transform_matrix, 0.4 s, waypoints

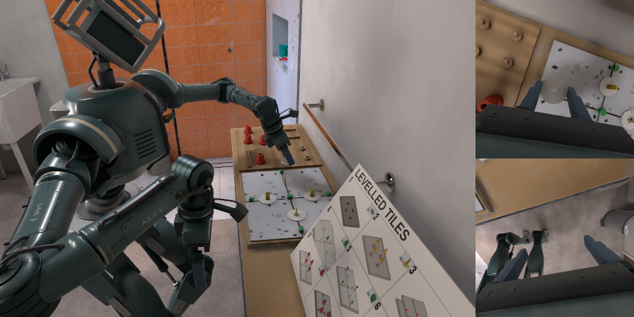R 320 -286 129, -1 0 -100, 16 -99 0, 110. L 487 256 91, 38 12 -92, 30 -95 0, 49. Base. Camera 494 -786 635, -16 87 -46, 99 15 -5
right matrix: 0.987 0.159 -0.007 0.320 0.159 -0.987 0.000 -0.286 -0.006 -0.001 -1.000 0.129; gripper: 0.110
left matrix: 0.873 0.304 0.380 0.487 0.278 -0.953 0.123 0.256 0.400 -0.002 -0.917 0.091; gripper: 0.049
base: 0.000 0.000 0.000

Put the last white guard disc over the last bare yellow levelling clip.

right matrix: 0.987 0.159 -0.007 0.319 0.159 -0.987 0.001 -0.286 -0.007 -0.002 -1.000 0.129
left matrix: 0.900 0.200 0.386 0.479 0.183 -0.980 0.080 0.202 0.395 -0.001 -0.919 0.082; gripper: 0.043
